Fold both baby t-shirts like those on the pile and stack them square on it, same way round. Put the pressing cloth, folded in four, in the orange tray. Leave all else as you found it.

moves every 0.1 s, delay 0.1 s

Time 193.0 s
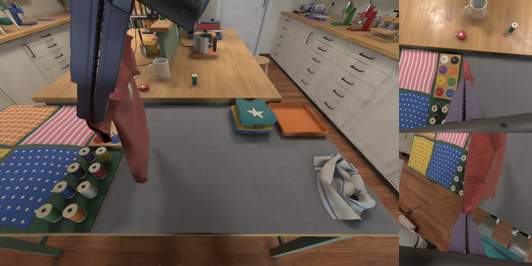C545 R465529289452587488585550518003e567473272 L448529367487594531597506522003e417490287 E500546

R475503499493507501500 L499503503500509501500
R476503499494507501500e480501502 L499503503501509501500
R480503500495506501500e482501500 L500503503501507501500
R483501499495505501500e486502502 L499502501500506501500
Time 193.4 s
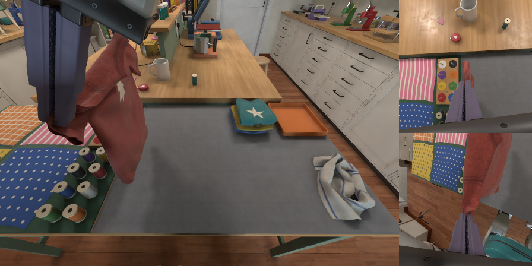C545 R454530289449585485585552504003e558473273 L447530368489594534599508509003e415492287 E500546

R486501500496504501500e489502503 L500501501500505500500
R489501500497503501500 L500501501500504500500
hold
R499500500
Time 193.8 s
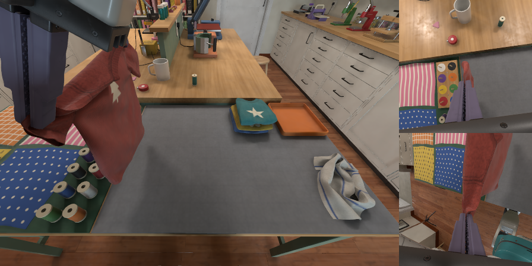C545 R448531289448583483585553496003e554474274 L447531369491594534600509503003e414492287 E500546

hold
hold
hold
hold
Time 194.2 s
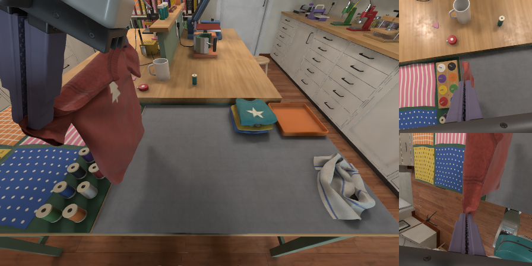C545 R448531289447583483585553496003e554474274 L447531369491594534600509503003e414492287 E500546

hold
hold
hold
hold
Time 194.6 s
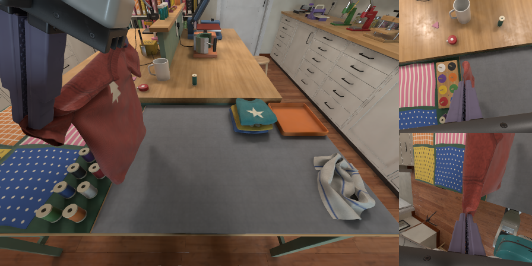C545 R448531289447583483585553497003e554474274 L447531369491594534600509503003e414492287 E500546

hold
hold
hold
hold
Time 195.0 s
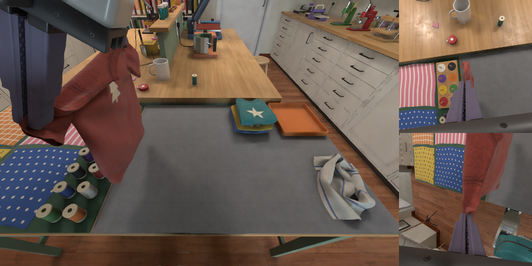C545 R448531289447583483585553497003e554474274 L447531369491594534600509503003e414492287 E500546

hold
hold
hold
hold
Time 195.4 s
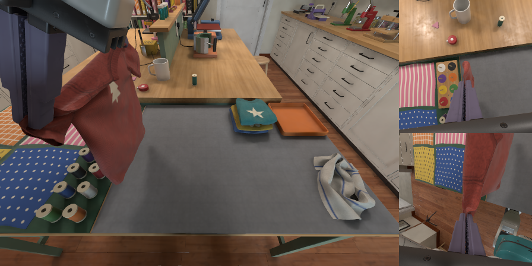C545 R448531289447583483585553497003e554474274 L447531369491594534600509503003e414492287 E500546

hold
R500504500 L500505501
R500509500 L500509500
R500513500 L500513500
R501516500 L501516500
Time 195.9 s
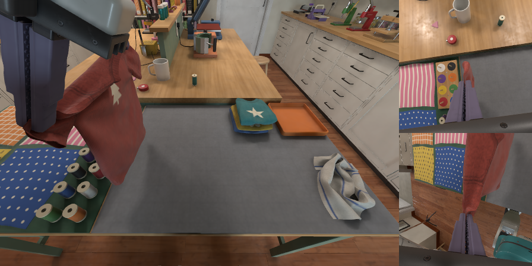C545 R448534289447583483585553497003e554475275 L447533369491594534600509503003e412493287 E500546

R502518500 L502519501
R503520500499500500500 L503520501
R505521500 L504521500
R507521500500501500500 L507521500
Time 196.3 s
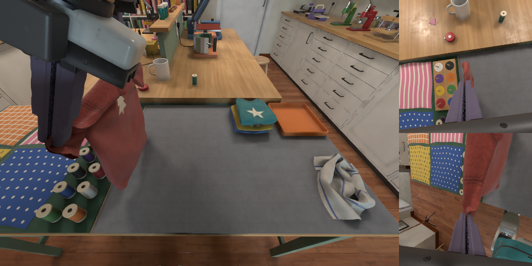C545 R449542289447583483585553496003e556476277 L448542369491594534600509503003e410497288 E500546

R512521500 L512520500501501500500
R517520500501500500500 L517520500
R519519500 L519519500501500499500e506503505
R520518500 L521518500501500499500e508502505
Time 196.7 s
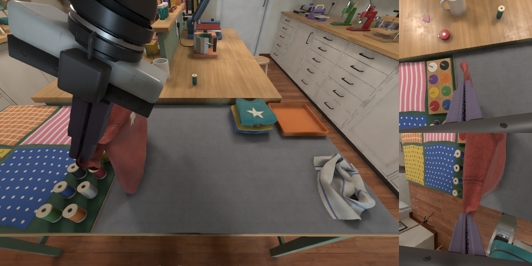C545 R455551289447583484585553496003e562477278 L454551369491593535600509502003e411499290 E500546

R520518499500500499500 L520518500e509503506
R520518499501501499500 L519518500501500500500
R519518500 L519517501
R519517500 L519517500501501499500
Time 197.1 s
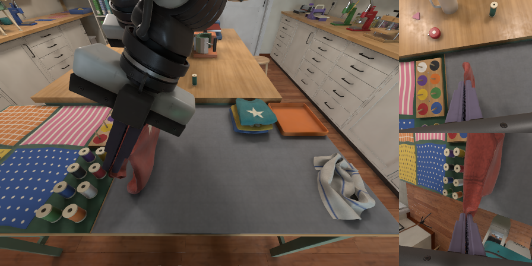C545 R464559289447584485585553496003e568478279 L463559369491593536600508503003e415501293 E500546

R520517501 L520518500501501499500
R520517500 L520517501
R520516500501500500500 L520516501501500500500
R520516500 L520516500
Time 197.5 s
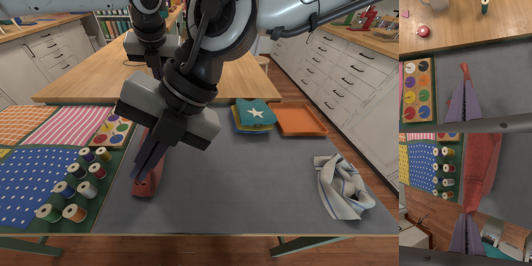C545 R472567289447584485585553496003e575480279 L472567369492592537600507502003e420504296 E500546

R520516500 L520516500e515503505
R521516500 L520516501501500499500
R521515500 L521515500
R521516500 L522515500501501500500
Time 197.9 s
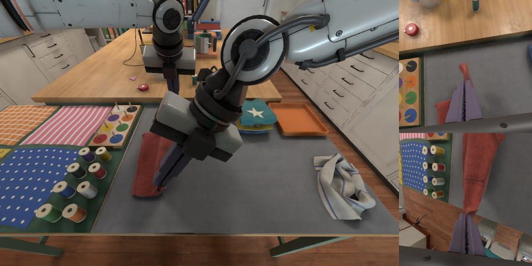C545 R482573289447584486585553497003e582482280 L480574369493592538600507503003e426506299 E500546

R521516500501500499500e512502497 L521515501501501500500
R522515500e513501496 L521515500
R521514500e515504497 L521514500501500499500
R522514500500501500500e516506497 L522514501
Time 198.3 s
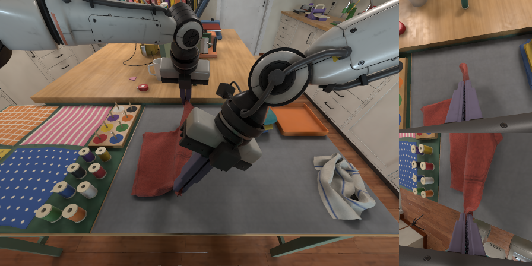C545 R491580289447584487585553498003e588484279 L490580369493592539600507502003e434509301 E500546

R523514500 L522514501501500500500
R523512500 L523513500
R523511500 L523511500
R523511500501500499500 L523510500501501499500
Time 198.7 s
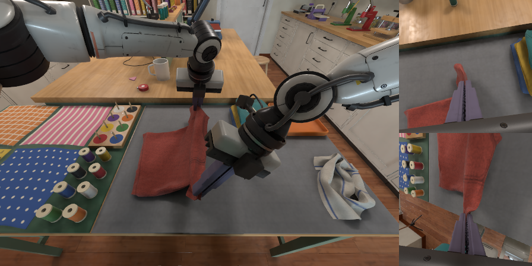C545 R501586289447584487585553497003e596488277 L500586370493591540600506503003e443513303 E500546

R523511500 L523510501e521505500
R523509500e525515493 L524510500501500499500e524506499
R523508500e528519493 L523508500
R521508500e525517492 L521507500501500500500
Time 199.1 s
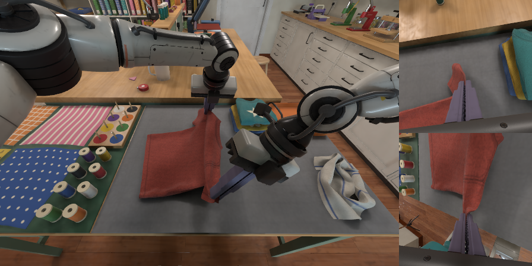C545 R511590289447584488585553498003e607493273 L510591370494591541600506502003e453516302 E500546

R518506500501500500500e522517491 L517506501
R515505500e520517491 L515505500501501499500
R512504500e516514493 L513503500
R509503500e511510495 L510502501501500500500
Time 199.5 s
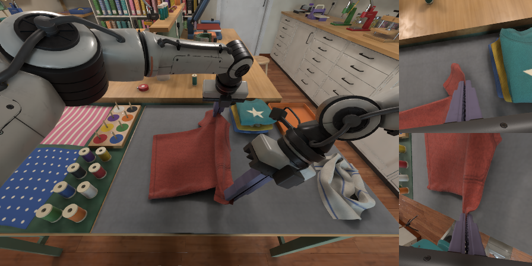C545 R519593289447584489585553498003e615501270 L518593370495591542600505502003e459519302 E500546

R506501500e506504496 L506502500
Re502502499
hold
hold
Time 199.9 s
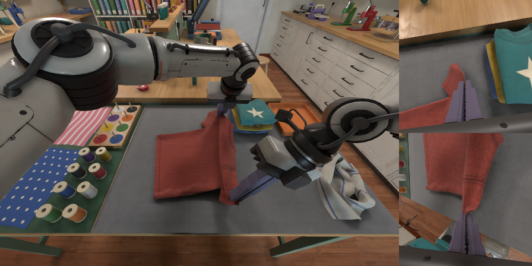C545 R521593289447584489585553498003e617502269 L520594370494590543600505502003e461520301 E500546

hold
hold
hold
hold
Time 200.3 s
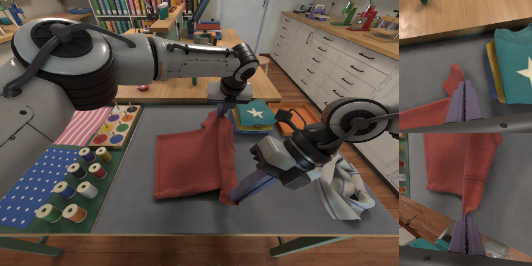C545 R521594289447584489585553498003e617502269 L520594370494590542600505502003e461520301 E500546

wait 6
R500501500
R502504500501501500500 L502503501
R504507501e505507498 L504507501499500500500
R505509501501501500500e506510499 L505510500
R505512501502501500500e505510500 L504511500499500500500
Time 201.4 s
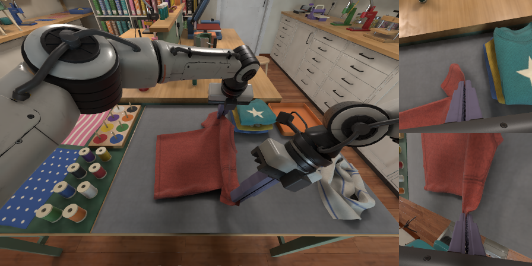C545 R522596290447584491585553498003e619505268 L521596370494591541600505502003e463522301 E500546

R503512500e504509501 L502512500
R503513499501500500500e503509502 L501513500
R503513500e502509503 L500513500
R502513500e502509504 L500513500
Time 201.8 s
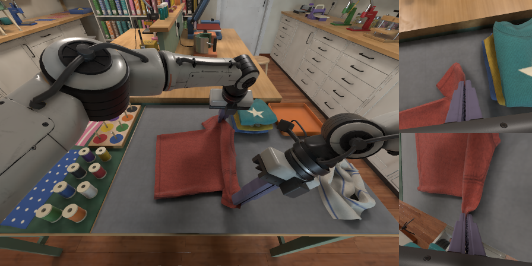C545 R524602290447584493585553499003e620509269 L522602370494591541600505502003e464525301 E500546

R501511501e502509504 L500511500
R501509501e502508503 L500509500
R501505500e500505502 L500505500
Re499502501 L500502500499500500500
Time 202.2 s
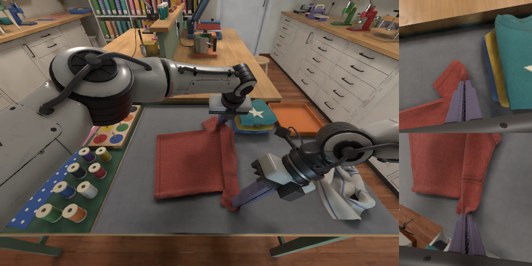C545 R524606290447584493585553499003e621512271 L522606370494591541600505502003e464527302 E500546

hold
hold
hold
Le496508502
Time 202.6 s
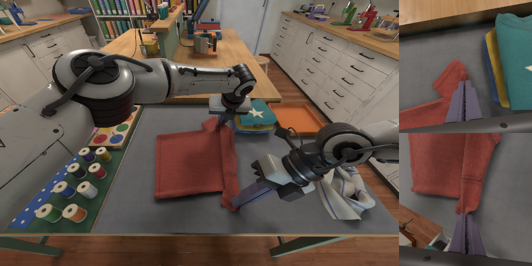C545 R524606290447585493585553499003e621512271 L522606370494591540600505502003e465528302 E500546

Le493514503
Le493517503
Le494517502
Le495519502
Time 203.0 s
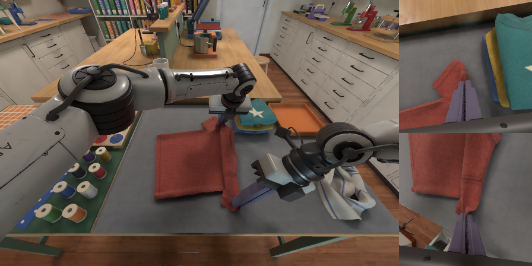C545 R524605290447584493585553499003e621512270 L522605370494592540600505502003e462534303 E500546

Le496519501
Re500500501 Le497524500
R502501499 L501500500
R504501499e506507495 L500501500
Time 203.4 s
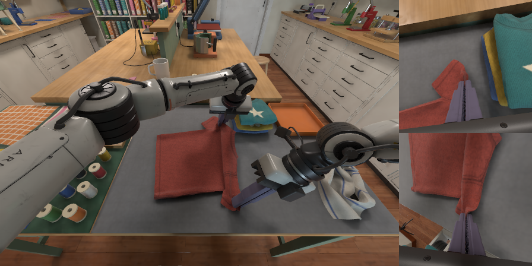C545 R524606290447585493585553499003e621513270 L522606370494592540600505502003e462541303 E500546

R507500498e510511491 L504499498
R509499498499500500500e511511489 L505500497
R510500497e509511489 L505500497
R510500497e509511488 L504500497
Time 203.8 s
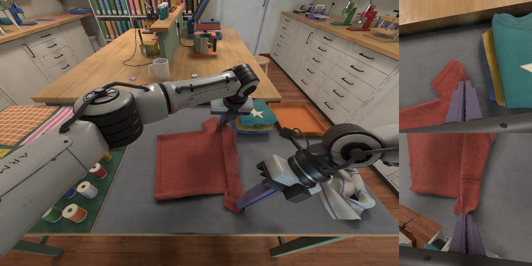C545 R528606289447584492585553499003e626517266 L524605369494591540600505502003e463541303 E500546

R510500497499500500500e509511488 L505499497
R509500498e508511489 L505500497
R509499498e508510488 L505500497501501500500
R510499498499500499500e507510489 L504500497
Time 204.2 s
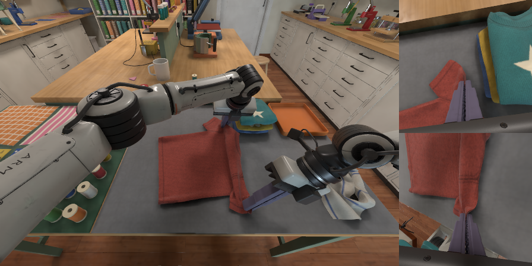C545 R532605288447584491585553498003e630522260 L526605367494591541600505502003e464541302 E500546

R510500497e506510489 L504499497
R509500498499500500500e506509489 L504500497
R507500498e505508490 L504500498
R506500499e503507493 L503500498
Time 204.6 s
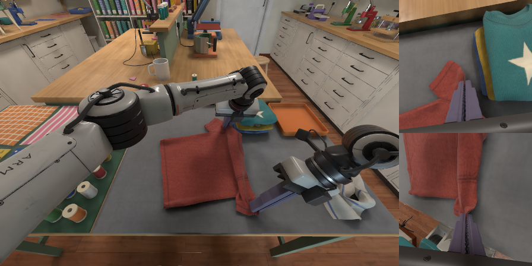C545 R536605287447584490585553498003e632526255 L527605366494591541600505502003e465541302 E500546

hold
R501500500 L501499500
hold
hold
hold
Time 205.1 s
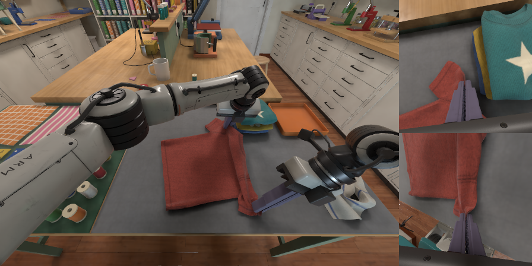C545 R537605287447584490585553498003e633527254 L528605366494591541600505502003e466541302 E500546

R501499500500500500510 L499500500500500499510
R502498500499500500516 L499499500500500499516
R502498500e502506497 L499499500
R502498500500499500525e502507497 L499499500500500500525
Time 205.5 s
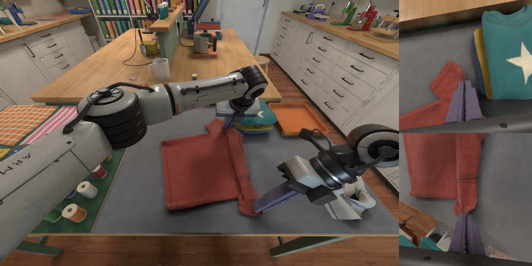C545 R537604287447584490585553497017e633528253 L528604366495591541600504502003e465541302 E500546

R502498500e502505497
R502498500e501502497 L498500501
Re501502498
hold
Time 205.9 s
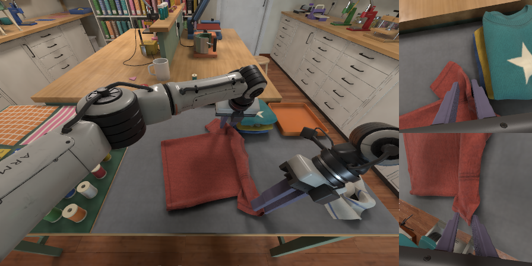C545 R538604287447584489585553498028e634530252 L527605366495591541600504502028e464541302 E500546

hold
L500500499
hold
hold
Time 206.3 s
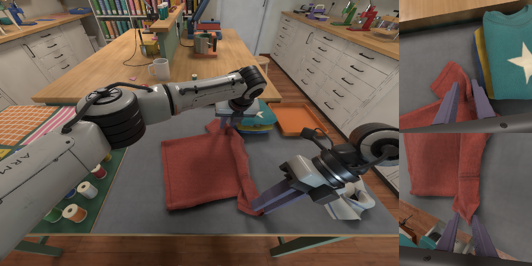C545 R538604287447584489585553498028e634530252 L527605366495591541600504502028e464541302 E500546

hold
R507499500 L501495498
R515498500e506512483 L502489496499499500500
R520496500e506512478 L501483494
R521495500 L500480493
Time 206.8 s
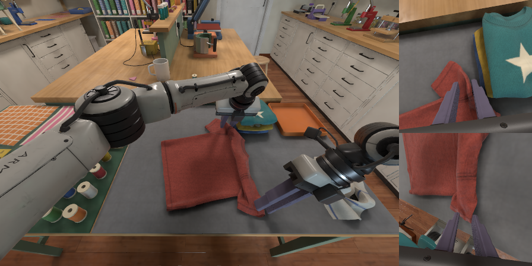C545 R542604287447584489585553498028e636534246 L527602365495591540600504503028e464539302 E500546

R516490503502496497500 L496476493498497499500
R512486504504492494500 L492473492495494497503
R509481505505489492500 L486474491493492495500
R508479504505489491503 L481476492493492494500
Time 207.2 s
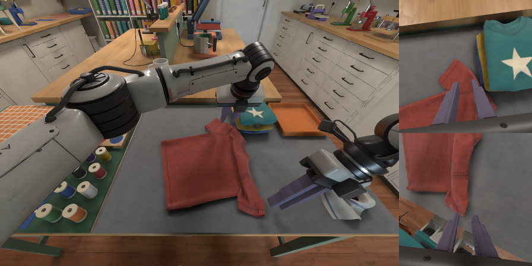C545 R549598288453588489587548507028e636532245 L525590361496593536600501508028e460533304 E500546

R506481504505489491500 L479482492493491495500
R505484503504489492500 L479488491494490496500
R503488502504488494500 L480493490495490497500
R502492501504487496500 L480496490496489498500
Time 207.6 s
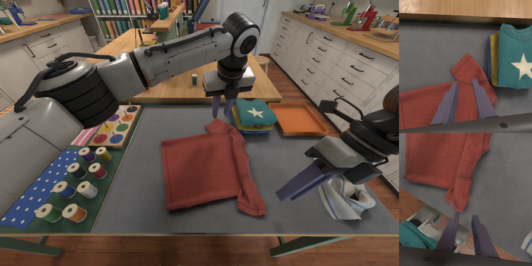C545 R552590290466593489590536526031e634527251 L516583357499596527597495522031e450532305 E500546

R501494501504487497500 L480497489496488498500
R501494502503487497500 L480497488496488499503
R501494502503486497500 L479497488497488499500
R501495501504486497503e495490508 L479498488497488499500
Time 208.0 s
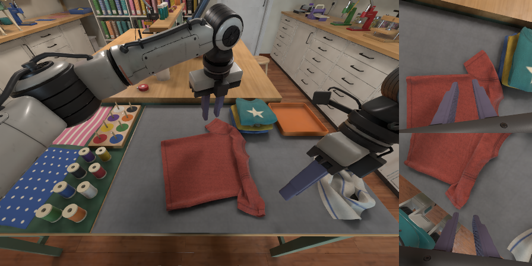C545 R552587290473596488584529545031e632524256 L507582352497598521592494540031e442533306 E500546

R501495501504487497500 L479498487496488498500
R500496501503487497504 L479498486496488498500e478497499
R499496502503487497500 L478498486496488499500e478490498
R499496501504487496500 L479498485496488499500e478490497
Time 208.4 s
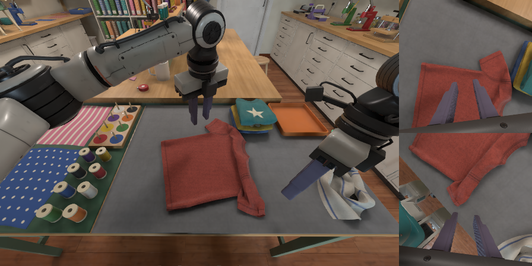C545 R553585291480597489574522563035e630520259 L498581347497599516582494556034e432532306 E500546

R499496501504487496500 L479498484496488499503e477493496
R499496502504486497500 L478498484497488499500e476493495
R499497503504486497503 L477499484497488499500e477496495
R498498502503487497500 L478499483496488498504e474496493
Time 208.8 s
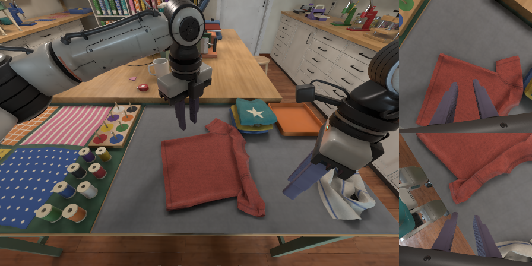C545 R552583291488599491560514579038e627517263 L488580340496599511570495571034e421529304 E500546

R496498502503487497500 L478499481496488498500
R496498502504487497500 L477499481496489499500
R496498502504487496500 L478499481496489499500e476493490
R496499503503487496500 L478499482496489498500e475490488
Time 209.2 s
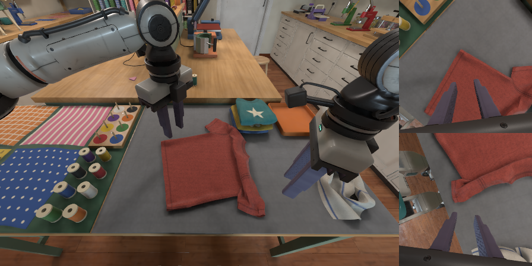C545 R551583292494600495544507590038e624514267 L478580332498600505557497582038e410527300 E500546

R495499503503489497503 L480499483497490499500e478495489
R495499502503491498500 L483500485497491499503
R497500502502492499500 L487500488498493499500
R497500502501494499500 L491500491498495499500
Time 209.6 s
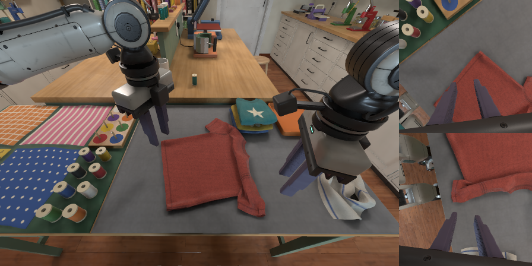C545 R549582293499600499529501596041e621512271 L470579325500600501544499590038e401526295 E500546

L495500495
R500500500
hold
hold
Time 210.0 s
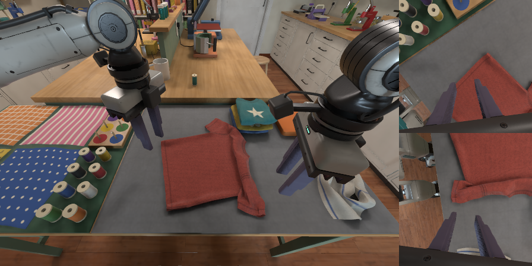C545 R548582294500600500525500597041e620512271 L468579323500600500541500591041e400527295 E500546

hold
hold
R500500503500502500500 L504500500500498500503
R500500507500505500497 L508500500500496500507
R499501511500509500500 L512501500500493500500
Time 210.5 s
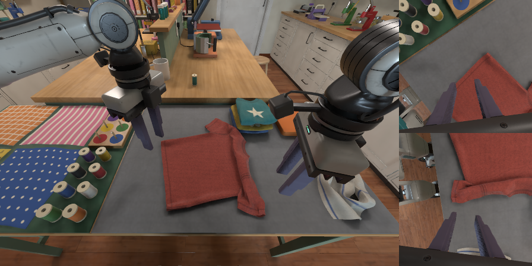C545 R548582295500600500527500596041e620512272 L469579323500600500539500592041e401527295 E500546

R499502513500511500500 L515502500500491500510
R499502515501512500500e495495504 L517502500500490500500
R499502516501514500500 L518503499500490500506
R498503516500514500500 L518504499500490500500
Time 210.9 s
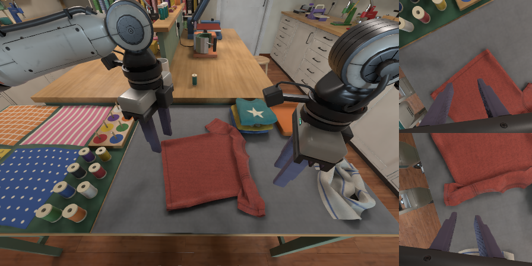C545 R548583301500600500543500590038e618510274 L476580323500600500526500597060e407526298 E500546

R499504516500514500500 L517506500500489500506
R499504516501514500500 L516506500500489500500
R498505515501514500496 L515507499500489500506
R498506515500514500500 L515508499500489500500
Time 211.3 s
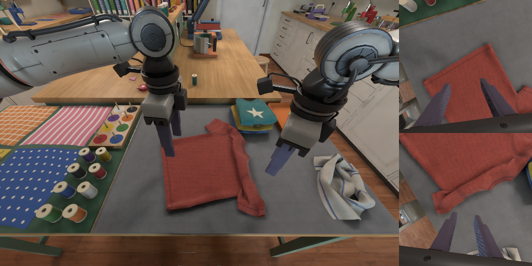C545 R547585308500600500562500578034e615511277 L483583322500600500510500599072e413527301 E500546

R498506515500514500500 L514508500500489500506
R498506515501514500500 L513509500500490500500
R497507515501514500500 L513509500500490500506
R497507514500513500500 L512510500501489500500e511500503
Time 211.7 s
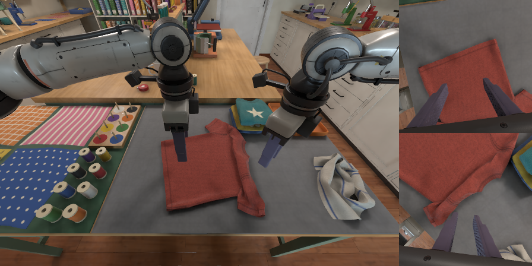C545 R546588314500600500577500563034e612511281 L489587322500600499494501600084e418528303 E500546

R497507514500513500500e492498507 L512511499501489500506e509500502
R497508514500514500500 L511511500500489500500
R498510514501514500500 L510512500500490500504
R497513513501514500500 L509516500
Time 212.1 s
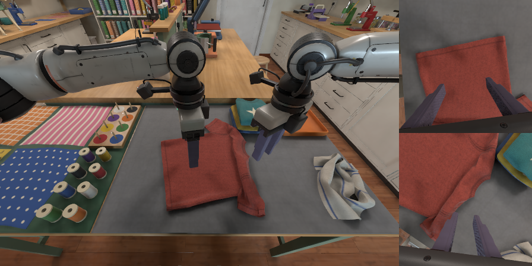C545 R545591321500600500589500546034e609511284 L495591322499600500477500597094e423529304 E500546

R497514512500514500500 L508521500500499499504
R497514512500513500500 L507524500
R497514511500511500500 L506524500500500500500
R498512508501509500500 L504520500
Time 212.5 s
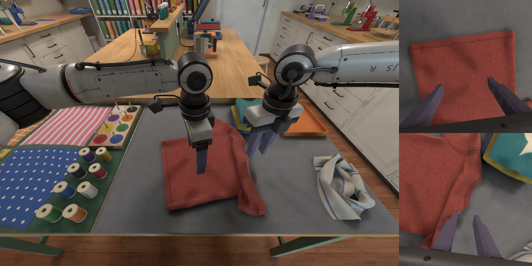C545 R544597326500600500596500527034e605514288 L498601322500600500474500597098e425535305 E500546

R498508506501507500500 L503515500
R499504503 L502508500
L500503500500500500503
hold
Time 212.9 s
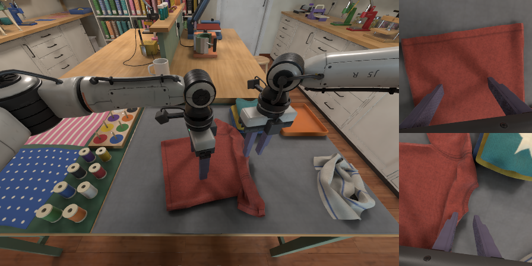C545 R543600328500600500598500518034e604515289 L499606322499600500474500597098e426537305 E500546

hold
hold
L500500500500500500503
hold
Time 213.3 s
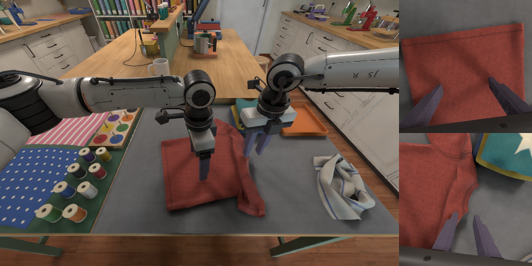C545 R543600328500600500598500519034e604515289 L499606322499600500474500597101e426537305 E500546

hold
R498502501500502500500
R497505501500504500500 L501502500
R496507501499504500500 L501503500
R496508501499504500500 L500503499
R497509501500503500500 L500503500
